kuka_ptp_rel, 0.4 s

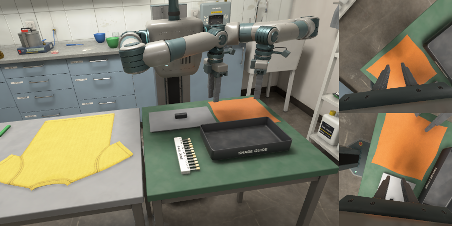R joints 93 4 -84 110 -85 95 7, 440 95 87, 0 -1 -100, 99 16 0, 40. L joints 101 60 -93 129 -82 91 124, 465 296 86, 0 -1 -100, 83 -56 0, 40. Torso joints 574. Base. Camera 1315 -240 524, -87 13 -48, 17 98 -5

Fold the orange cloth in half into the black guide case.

R: PTP_REL {A1 -2.18, A2 -3.47, A3 -2.33, A4 -4.49, A5 -2.94, A6 -1.98, A7 7.13}
L: PTP_REL {A1 -3.00, A2 3.52, A3 -1.10, A4 0.74, A5 -3.52, A6 -1.42, A7 20.26}
